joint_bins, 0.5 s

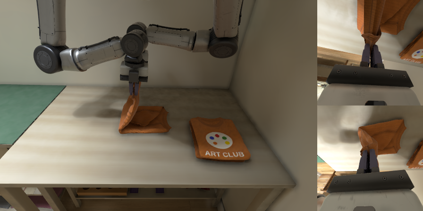R joints 41 7 -104 115 39 -91 -100, 172 72 990, -4 6 -100, 53 -85 -7, 4. L joints -14 13 -75 126 -10 -114 104, 46 -5 989, -4 6 -100, 52 -85 -7, 7. Torso joints 666. Base. Camera -397 -343 1308, 73 38 -57, 48 -88 3

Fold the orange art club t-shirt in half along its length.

120 95 127 114 128 101 141 16 117 160 118 159 117 142 136 0 128 128 128 128
